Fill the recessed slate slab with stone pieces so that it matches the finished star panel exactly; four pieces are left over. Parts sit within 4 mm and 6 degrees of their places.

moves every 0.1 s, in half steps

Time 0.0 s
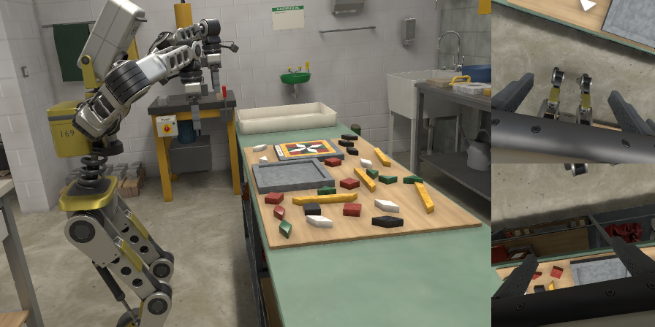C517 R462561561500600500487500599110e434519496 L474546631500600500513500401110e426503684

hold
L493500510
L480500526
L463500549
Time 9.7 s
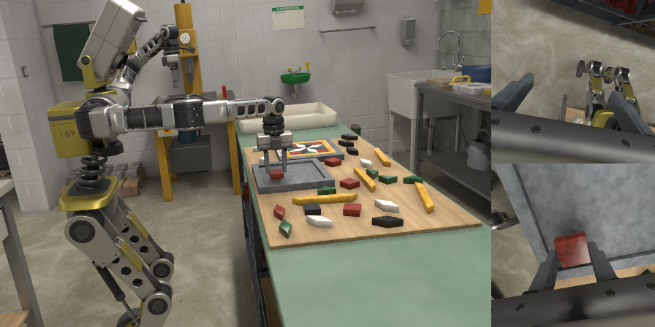C517 R521608572500600500600500507043e462547532 L427546694500600500513500401110e372524727

R500510500
R500510500
R500510500
R498512499
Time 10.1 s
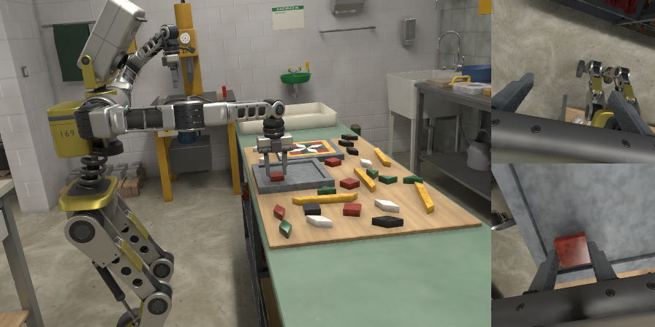C517 R521611572500600500600500507043e462548532 L427546694500600500513500401110e372524727

R498510499
hold
R502500501
hold
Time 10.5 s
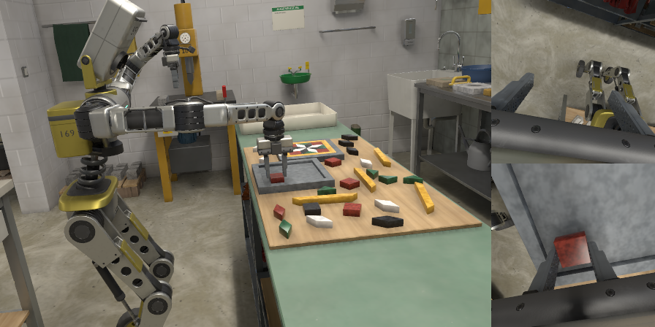C517 R521612572500600500600500507043e462549532 L427546694500600500513500401110e372524727

hold
R500500500500500500510
R500500500500500500504
hold
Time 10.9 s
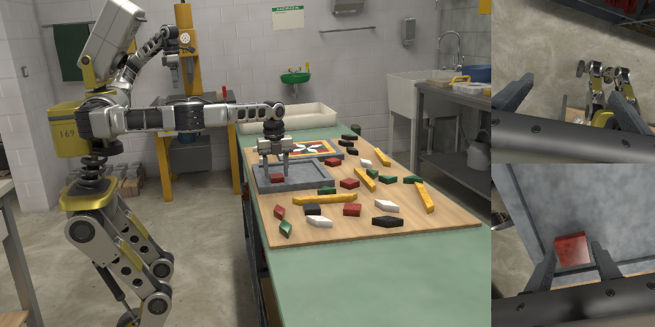C517 R521612572500600500600500507052e462549532 L427546694500600500513500401110e372524727

hold
R500496500
R500484500
R500464500
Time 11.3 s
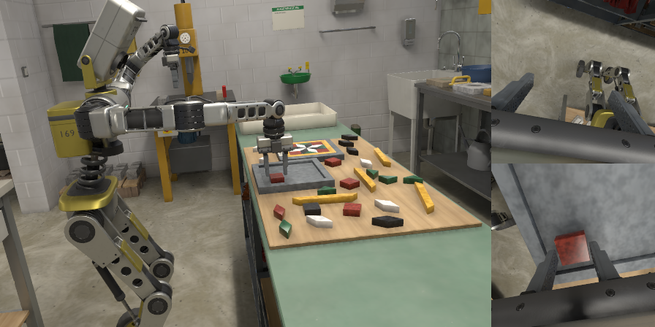C517 R521610572500600500600500507047e462548532 L427546694500600500513500401110e372524727

R498438499
R498420499
R500412500
R500424500
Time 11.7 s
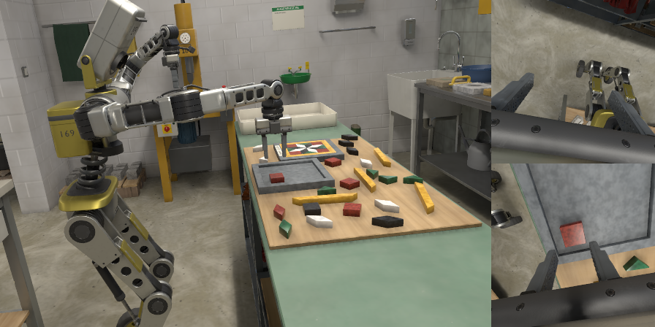C517 R521593572500600500600500507047e461541531 L427546694500600500513500401110e372524727

R500458500
hold
hold
hold
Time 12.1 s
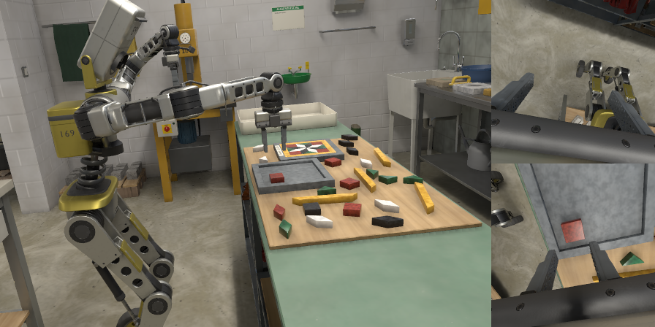C517 R521590572500600500600500507047e461539532 L427546694500600500513500401110e372524727

B501500502
R500500500 B504500508
B509500518
B515500530
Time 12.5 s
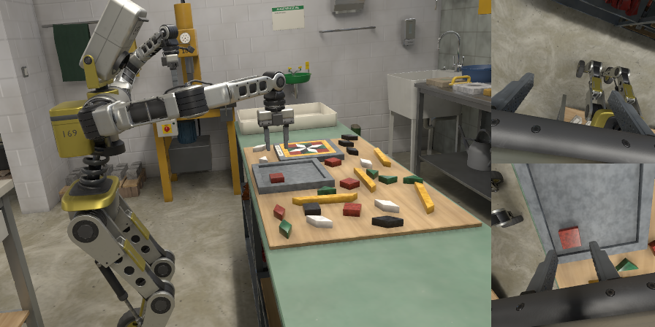C517 R524590578500600500599500511047e464539535 L426546696500600500517500401110e371524728

R501500503 B520501540
R500500504 B525501550
R500500504 B529502558
B533502566
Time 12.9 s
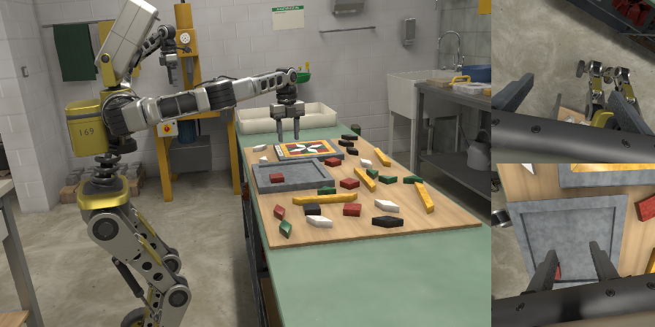C517 R535590601500600500597500524047e483539551 L422546705500600500530500405110e363524729

B536502572
B538502576
B539503579
R499500502 B539503580
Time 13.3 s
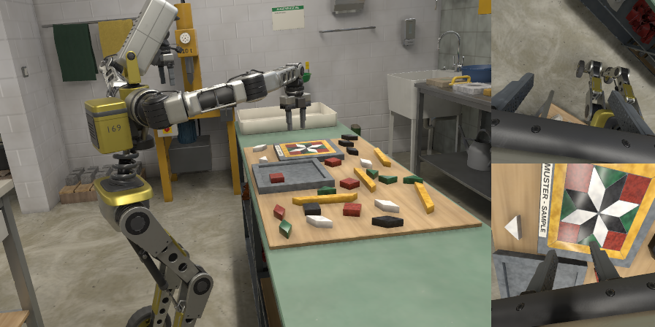C517 R547590647500600500588500547047e506539582 L412546719500600500553500415110e350524728

B539503580
B539503578
B538503575
B535503570
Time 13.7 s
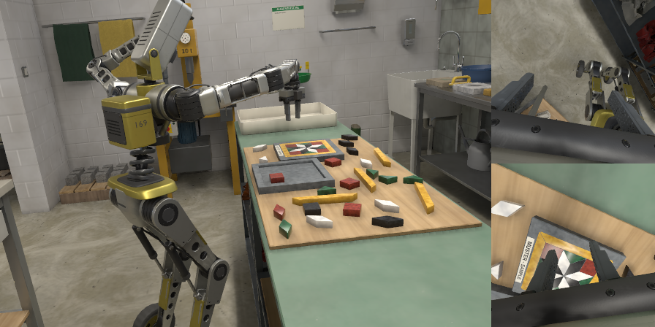C517 R548590686500600500577501564047e523539618 L401546729500600500569500427110e337524724

B531502564
R501498498 B527501556
B523501548
B519501538
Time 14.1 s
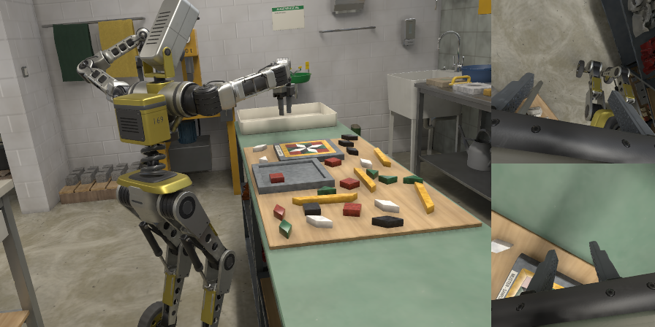C517 R542590720500600500563501577047e529539647 L390546736500600500581500441110e328524720

R501500498 B514500527
B508500516
R502500495
hold
